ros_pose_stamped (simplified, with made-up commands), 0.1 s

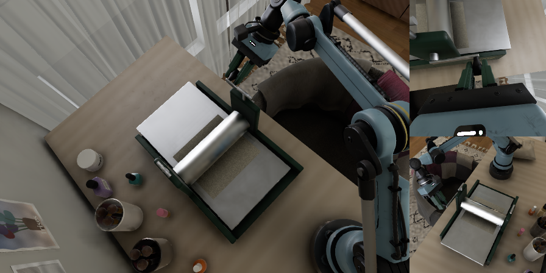R 432 255 152, -33 53 -78, 69 70 18, 21. Camera 35 244 732, 36 14 -92, 2 -99 -14
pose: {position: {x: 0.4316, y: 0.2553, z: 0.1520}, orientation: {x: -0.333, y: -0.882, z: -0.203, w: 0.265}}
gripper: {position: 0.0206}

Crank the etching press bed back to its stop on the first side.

pose: {position: {x: 0.4204, y: 0.2443, z: 0.1960}, orientation: {x: -0.333, y: -0.881, z: -0.200, w: 0.269}}
gripper: {position: 0.0140}
